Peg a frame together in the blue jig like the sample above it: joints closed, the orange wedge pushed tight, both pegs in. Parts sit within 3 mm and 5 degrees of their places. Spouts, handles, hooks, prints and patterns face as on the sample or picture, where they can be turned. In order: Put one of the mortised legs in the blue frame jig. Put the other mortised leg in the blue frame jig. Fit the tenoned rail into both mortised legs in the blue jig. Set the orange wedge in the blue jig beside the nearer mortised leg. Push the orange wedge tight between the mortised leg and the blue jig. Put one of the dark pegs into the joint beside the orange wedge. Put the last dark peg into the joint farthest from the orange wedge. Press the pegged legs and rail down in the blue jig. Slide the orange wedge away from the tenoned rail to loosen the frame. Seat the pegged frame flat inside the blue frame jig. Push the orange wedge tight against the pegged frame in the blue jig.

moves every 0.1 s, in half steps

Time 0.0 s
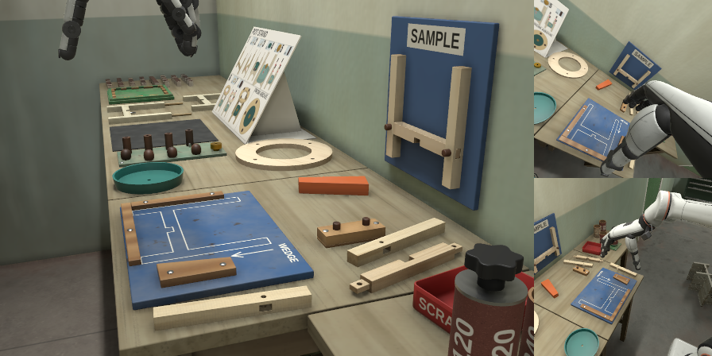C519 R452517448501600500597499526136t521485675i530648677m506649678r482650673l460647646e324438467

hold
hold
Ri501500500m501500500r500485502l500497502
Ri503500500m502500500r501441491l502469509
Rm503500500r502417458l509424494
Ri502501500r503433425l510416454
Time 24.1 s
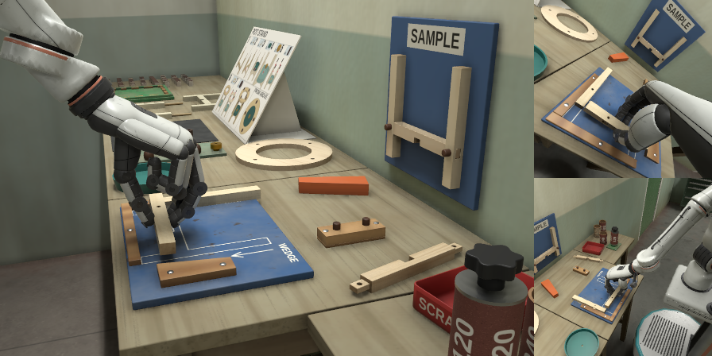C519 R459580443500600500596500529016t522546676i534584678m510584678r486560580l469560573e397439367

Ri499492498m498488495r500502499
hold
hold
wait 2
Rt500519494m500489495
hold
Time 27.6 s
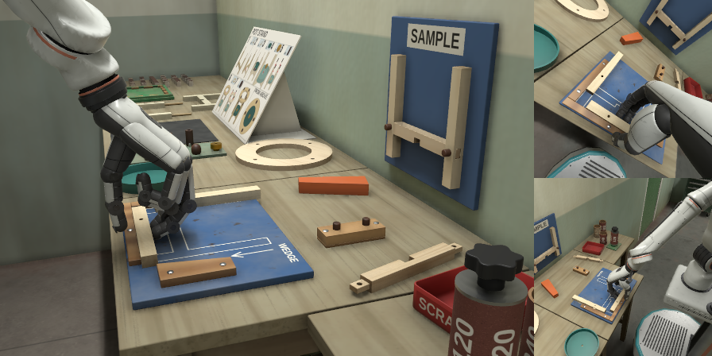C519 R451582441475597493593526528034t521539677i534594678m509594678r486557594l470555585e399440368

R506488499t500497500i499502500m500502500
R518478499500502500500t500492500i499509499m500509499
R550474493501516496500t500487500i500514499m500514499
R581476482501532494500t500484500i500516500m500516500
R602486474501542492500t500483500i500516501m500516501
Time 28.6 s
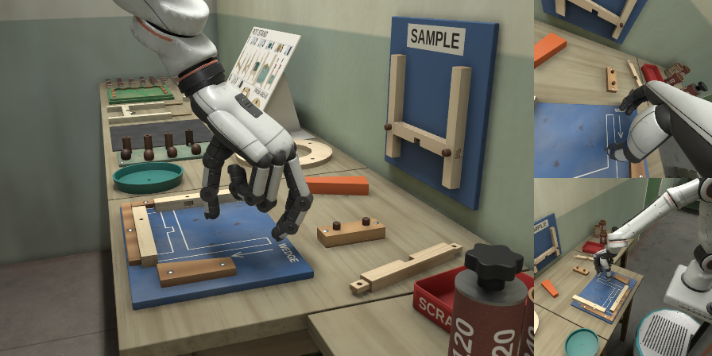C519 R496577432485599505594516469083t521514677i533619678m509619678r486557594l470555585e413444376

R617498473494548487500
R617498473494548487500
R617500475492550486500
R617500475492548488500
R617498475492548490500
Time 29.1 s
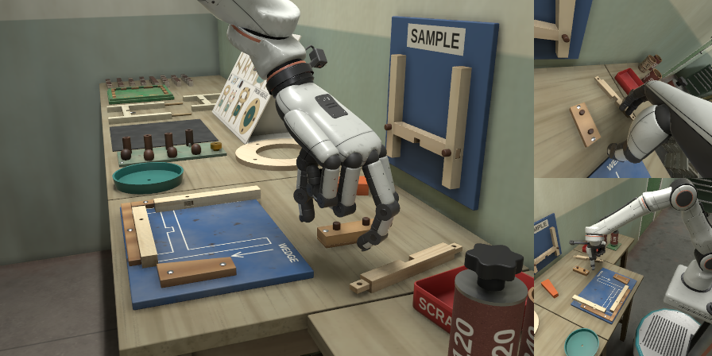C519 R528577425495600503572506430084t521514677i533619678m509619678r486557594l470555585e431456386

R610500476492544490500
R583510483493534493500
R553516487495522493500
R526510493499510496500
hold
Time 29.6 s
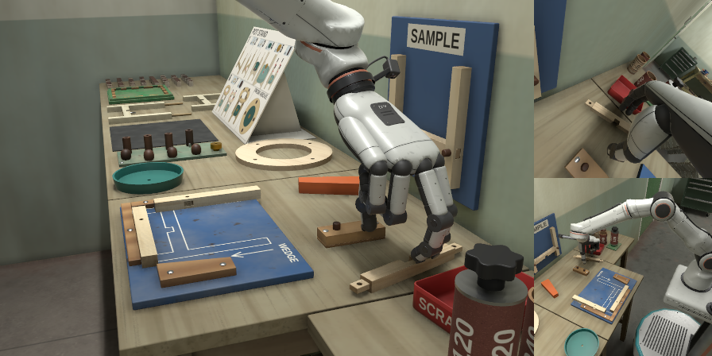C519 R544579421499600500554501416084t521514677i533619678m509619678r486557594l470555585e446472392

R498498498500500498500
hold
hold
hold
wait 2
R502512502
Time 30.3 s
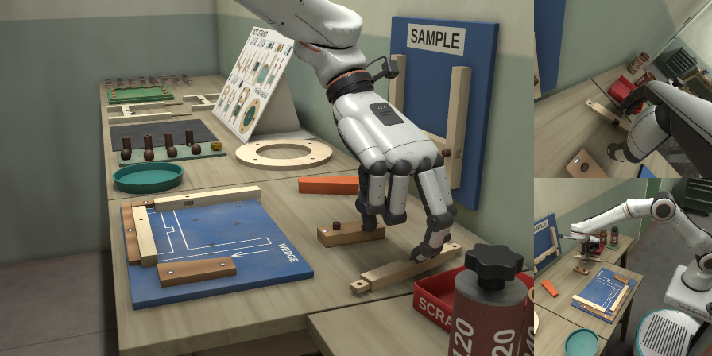C519 R544579421500600500554500416084t521514677i533619678m509619678r486557594l470555585e446471392

R501526504500500498500
R500534502
R500526498
R498514498
hold
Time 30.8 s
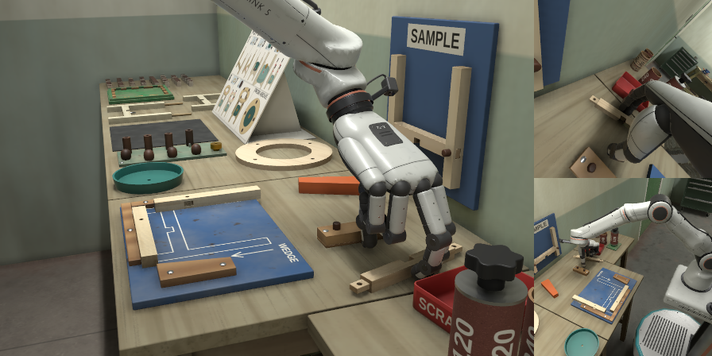C519 R545586422500600500554500416084t521514677i533619678m509619678r486557594l470555585e448475394

hold
hold
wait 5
Rt500506500i500495500m500495500
R498500498
Rt500505500i500495500m500495500
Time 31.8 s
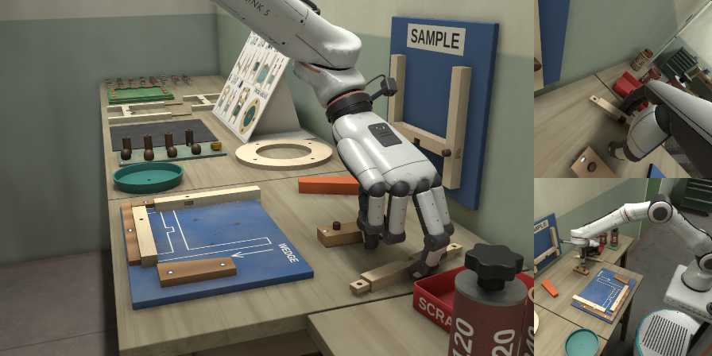C519 R545586422501600500554500416075t521519677i533616678m509615678r486557594l470555585e447475394

Rt500504500i500495500m500495500
Rt500504500i500495501m500495500
Ri500495501m500495500
Rt500504500i500495500m500495500
Rt500504500i500494500m500495500
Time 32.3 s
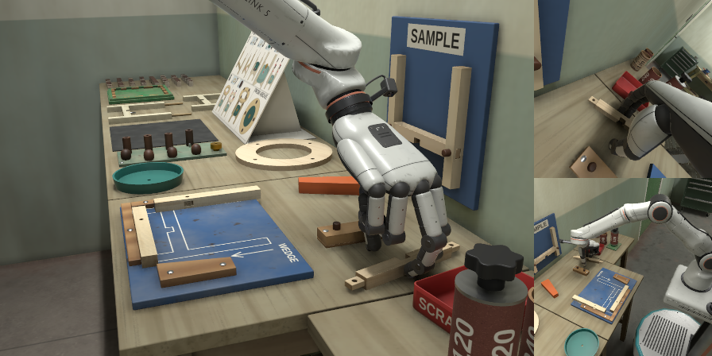C519 R545587422500600500554500416061t521525677i533607678m509607678r486557594l470555585e447475394

Rt500504500i500494500m500495500
Rt500504500i500494500m500495500
Rt500505500i500493500m500495500
Rt500505500i500493500m500495500
Rt500505500i500493500m500495500
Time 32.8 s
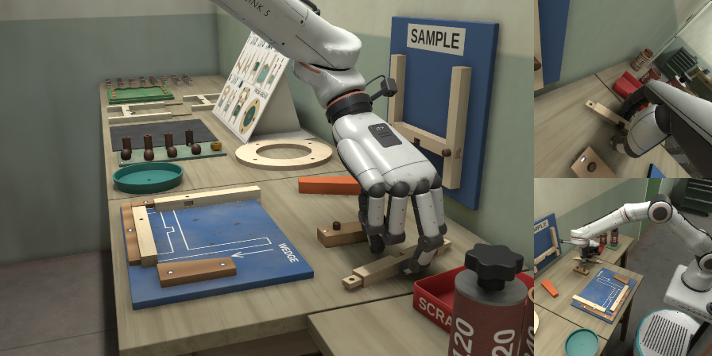C519 R545587422500600500554500416046t522531677i534598679m509599678r486557594l470555585e447475394

Rt500505500i500493500m500495500
Rt500505500i500493500m500495500
Rt500506500i500493500m500495500
Rt500506500i500493500m500495500
Rt500506500i500493500m500494500
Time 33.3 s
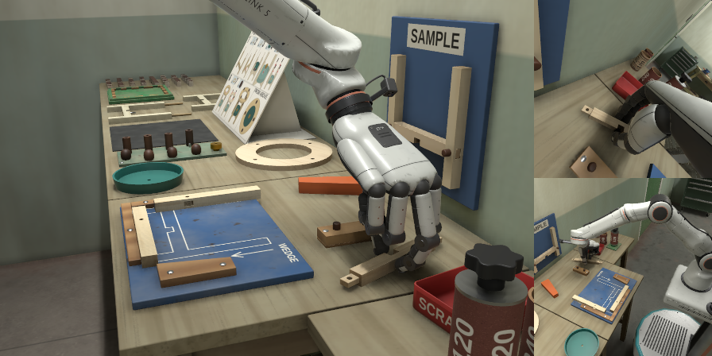C519 R545587422500600500554500416026t522540677i534586679m509590678r486557594l470555585e447475394

Rt500506500i500492499m500494500
Rt499506500i500492499m500494500
Rt499502500i500498500m500494500
Rm500494500
Rm500494500
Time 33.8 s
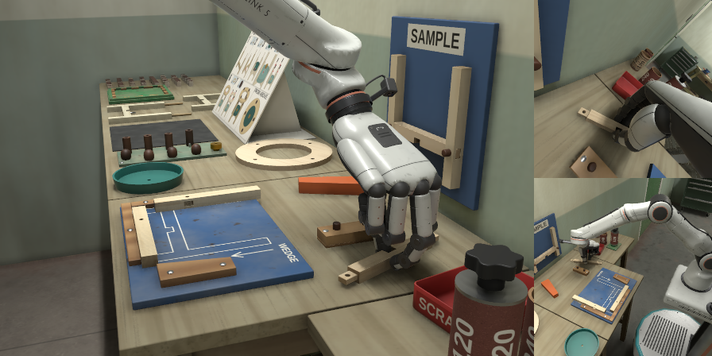C519 R545587422500600500554500416015t521544677i534580679m509581679r486557594l470555585e447475394

Rt501508498i499496498m500497498r500500499l500500499
Rt502521494i498490497m499493496r500501496l500501497
Rt503531489i497486494m499488493r500500496l501500496
Rt503530488i497485494m499487493r500500496l501501496
Rt503522492i498487495m499489495r500500496l501501496
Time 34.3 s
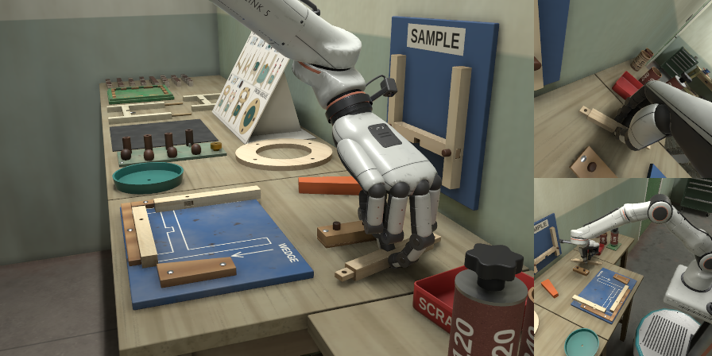C519 R545587422501600500554500416005t521551675i533577677m509579677r486557590l470556581e447475394

Rt502519494i498489496m499491496r500500496l501501496
Rr500501496l500501497
R498492498r499501496l500501497
R498470498
R494446501r500501496l500501497
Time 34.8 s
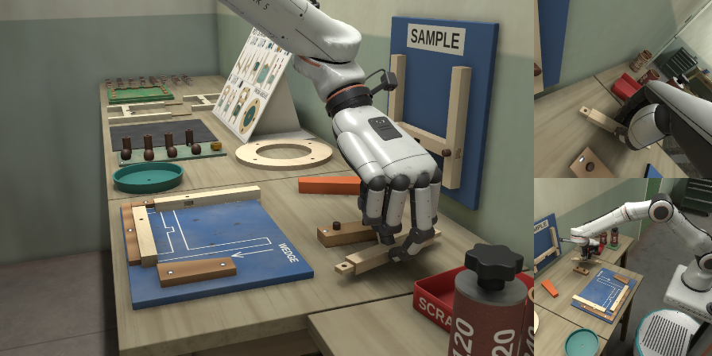C519 R545583422501600500554500416005t521551676i533577678m509579677r486558583l470558575e447474393

R469442515500502500500t503521493i497488495m499490495r500501497l500501497
R437454531t502519494i498488496m500491496r500501497
R412476547500504502500t503522492i497487495m500489495r499502498l500501499
R400492555500506502500t503525490i497485494m499488494
R394502558498506500500t503529489i496484493m498487493r499502499
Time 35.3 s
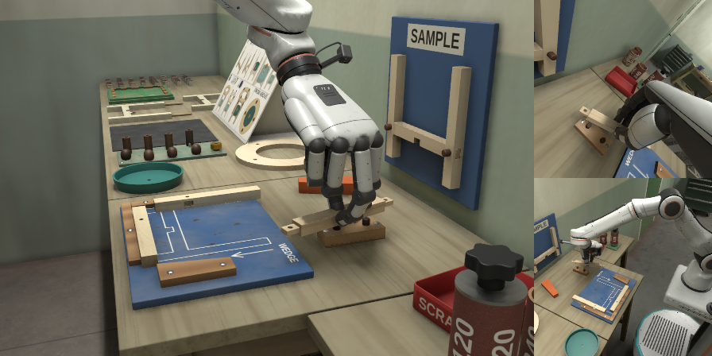C519 R525575434501600500551500414005t521551676i534577678m509578677r486560580l469560572e437465395

R394502558500506500500t503528489
R392500557500506502500
R394500556499506504500t504528489
R394502556500506502500
R396500558502506502500
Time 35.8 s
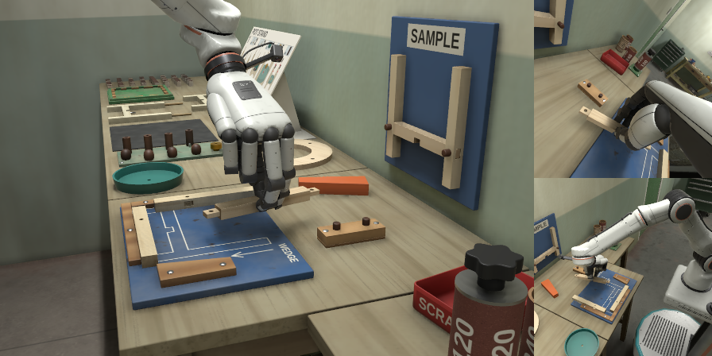C519 R496576450502600499546499411005t521551676i533577678m508578677r485561579l469560572e425462402

R394500558502506502500t503525491i497485494m500488494
R403502551t504526490
R424510539500504502500t504528489i497484493m500487493
R453516524
R480514510m499487494
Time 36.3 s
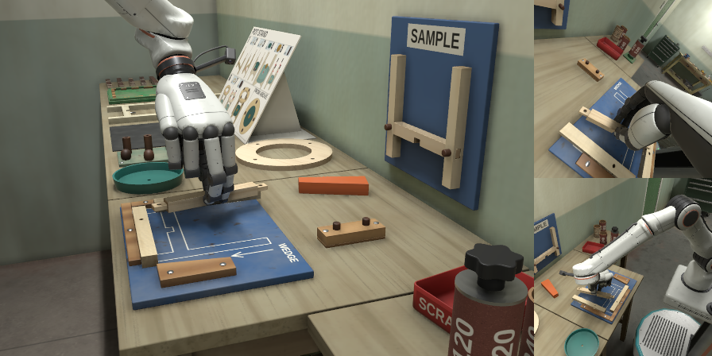C519 R477578461502600499543498410005t521551676i533576678m509578677r485561579l469560572e417464408

Rt503525491i497485494m499489495
R500498498502500502500t503520493i497488495m499491496r500501499l500500499
R498498498502500502500t502519494
R498498498l501500500
R500500498
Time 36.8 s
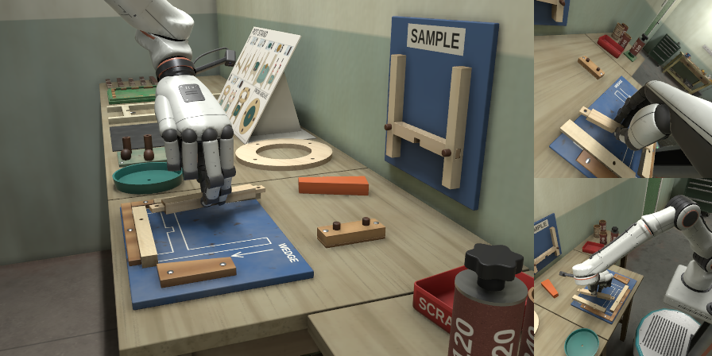C519 R477579461500600500543500410005t521551676i533576678m508578677r486561579l469560572e417464408

R500512498500502500500
R500526498
R500528498
R499520496t503521492
R499510496t503520493m500492496
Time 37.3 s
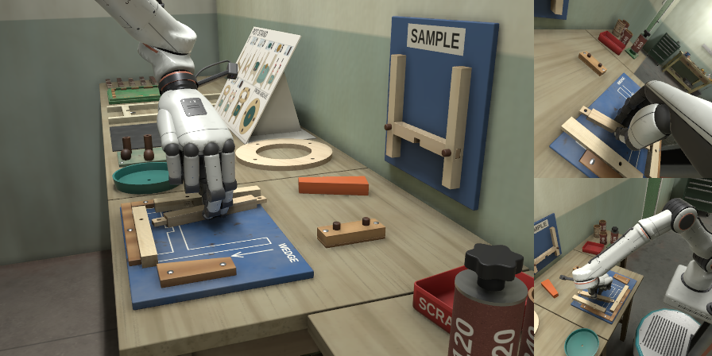C519 R477584461500600499542499409005t521550676i533576677m508578677r486561579l469560572e418466410

R498502498i498489496
Rt503523492i498487495m500491495
Rt503526491i498486495m499489495
Rt504529489i497484493m499488494
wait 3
R495502495500502500500
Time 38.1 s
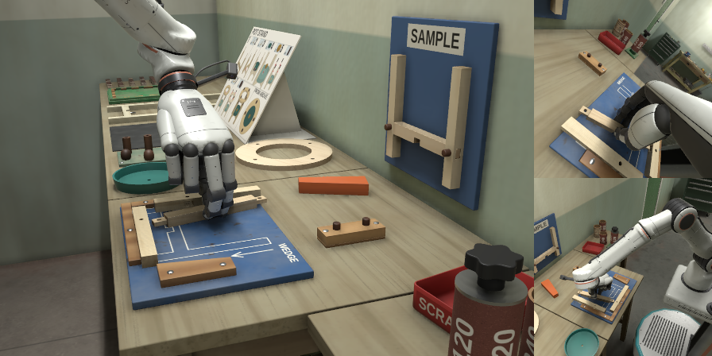C519 R477584461500600500542500409005t521551676i534576678m509578677r486561579l469560572e418466410

R489502492
R489502494500504500500
R492502499500506500500
R494502501500506502500
R494502501502506502500
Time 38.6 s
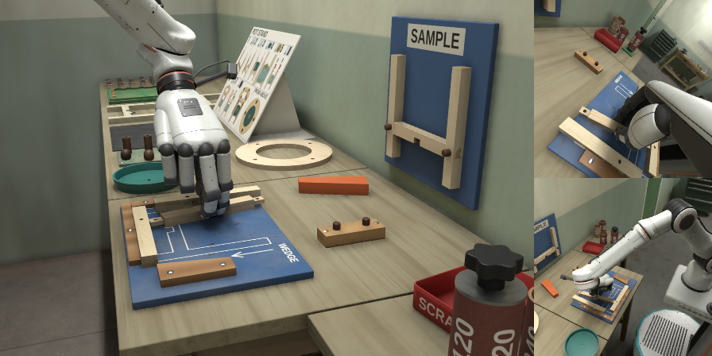C519 R475584461500600500538500407005t521551676i534576677m509578677r486561579l469560572e418467410

R495502495502510500500
R494502487500514500500
R493502482500516500500
R490502480500516502500
R487502481500514502500
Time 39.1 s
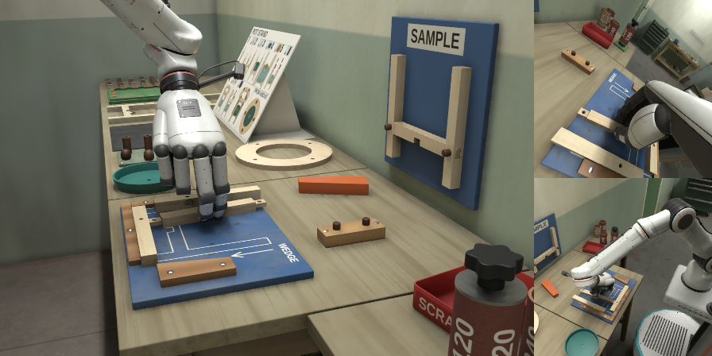C519 R475584459501600500528500404005t522551676i534576677m510578677r486561579l469560572e419467410

R483504483500510502500
R479504484
R476504487498504502500
R479506490
Rt498530488i496486494
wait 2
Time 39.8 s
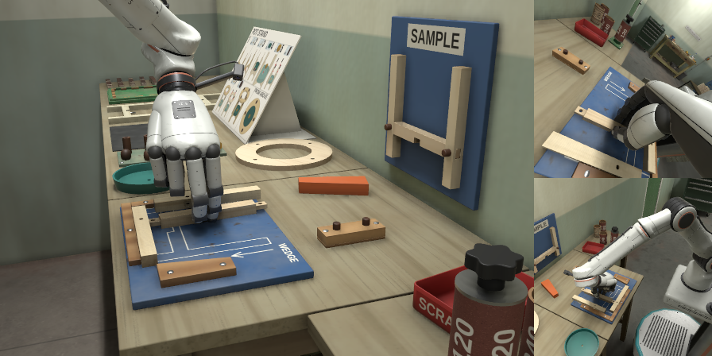C519 R474584457501600500523500403006t528550676i533576677m510578677r486561579l469560572e419466409

R476506489
R466506486
R458508484
R458508486
R466508488
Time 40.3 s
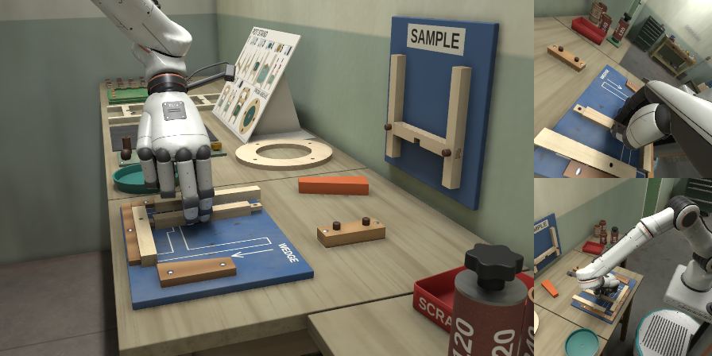C519 R470584456501600500523500403006t533551676i533577678m510579677r486561579l469560572e417464408

hold
hold
hold
R475506491
R471506491
hold
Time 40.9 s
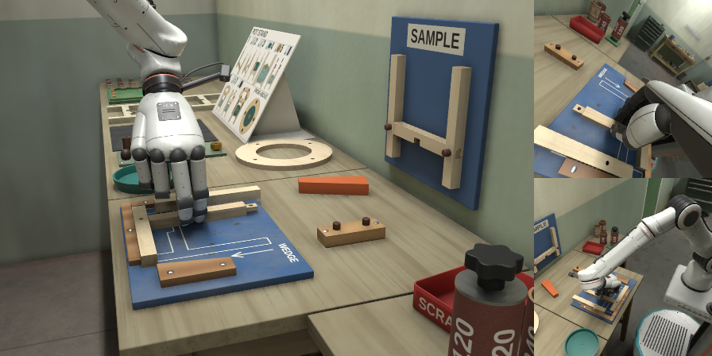C519 R468584455501600500523500403006t533551676i533577678m510579677r486561579l469560572e416464408

hold
hold
R489502494t495515495i499492497m499493497
R498498498t500499500i500499500m500499500l500500501
R498498498i500501500m500501500l500500501
R500498498t500499500i499502500m500501500l501500500
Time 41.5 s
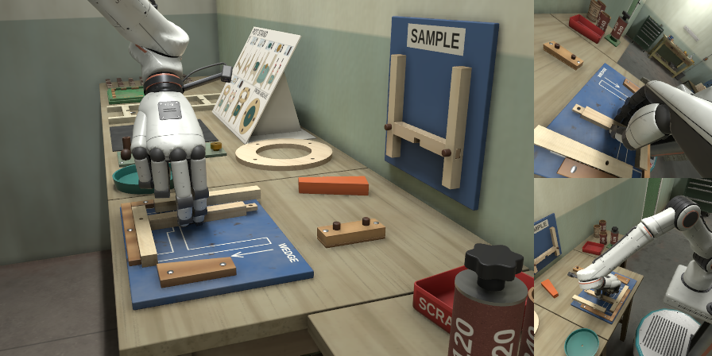C519 R468584455500600500523500403009t535549676i533579678m510581678r486561579l468560572e417464408

R510498502t499498500i499502500m500502500l501500500
R518498503t499497500i500502500m500502500
R514498503t495493501i501509500m500507500r500498505l501497503
Rt490492501l500498504
R500498498t488492501m499505500r500497510l501497508
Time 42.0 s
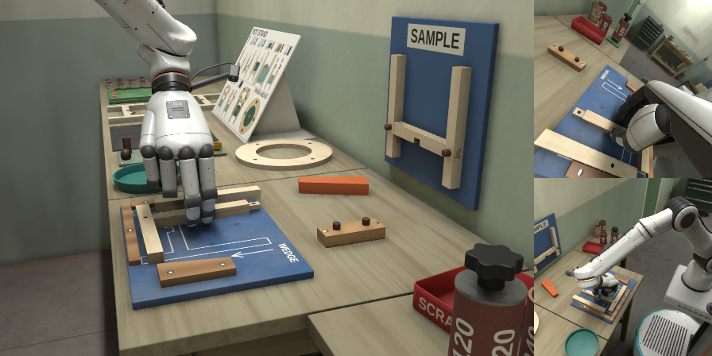C519 R471584456500600500523500403025t527542677i533588678m510588678r486559584l469557576e418465409

Rt488494500r500499506l501499505
Rt492499500i500498500m500498500r500499508l501499507
R496500497t498502500i500495500m500495500
R496502499t500502500i500495500m500495500r500499504
Ri500495500m500495500l501500501
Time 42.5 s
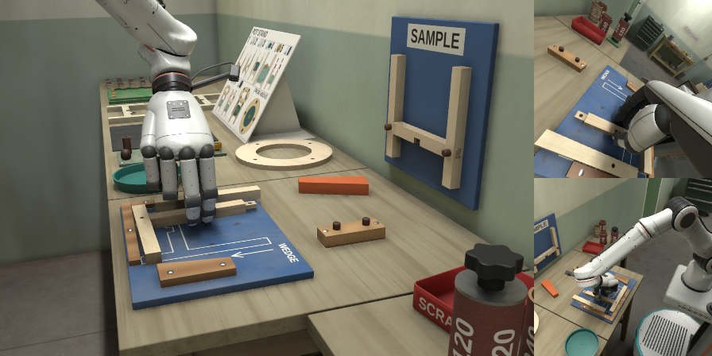C519 R471584456500600500522500403021t522542677i534584678m509584678r486557594l469556584e418465409

Ri500495500m500495500
Ri500494500m500495500
Ri500494500m500494500
Ri500494500m500494500
Rt500503499i500498499m500498499
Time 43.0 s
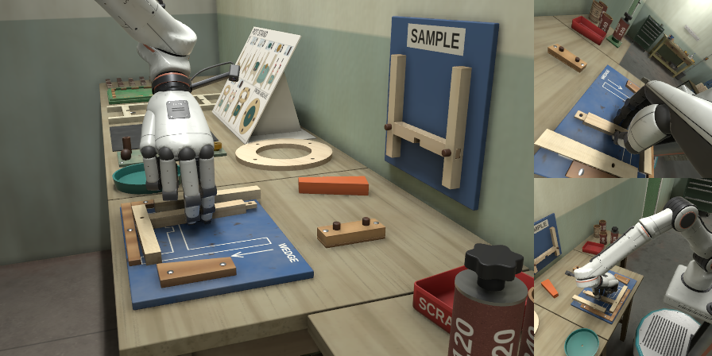C519 R471584456500600500523500403012t522542677i534575679m509575678r486557594l470556584e418465409

Rt501516496i498494497m499495496r500501497l500500498
Rt502527492i497490495m499491494r500500496l500500496
Rt502530490i497488495m499487493r500500496l501501496
Ri497488495r500500496l501501496
R499498496t502528490i497486494m499485493r500500496l501501497
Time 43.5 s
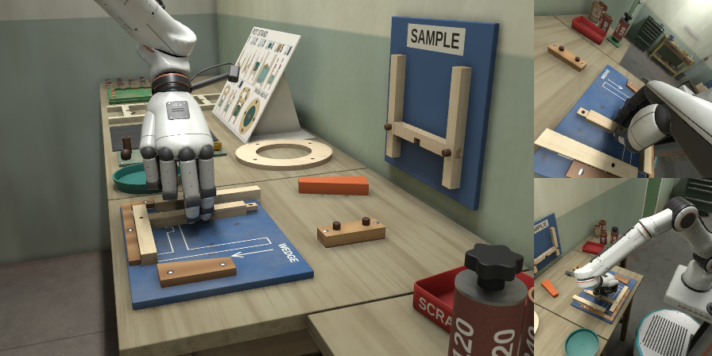C519 R471585456500600500523500403005t522548675i532573677m509576677r486557589l470557580e418466409

R501480496500498500500r500501496l500501497
R504458499500494500500r500501496l500501497
R503454494500478500500r500501496l500501497
R500470488500460500500
R499486482500448500500r500501497l500501497
